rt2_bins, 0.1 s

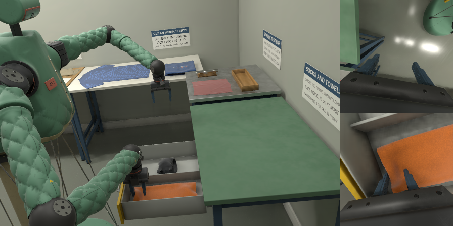R 469 -183 738, 0 0 -100, 100 0 0, 40. L 588 413 932, 0 0 -100, -100 -1 0, 90. Base. Camera 709 -1234 1617, -5 90 -43, 99 0 -11

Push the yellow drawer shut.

0 124 128 136 128 128 128 161 128 128 128 128 128 128 47 128 128 128
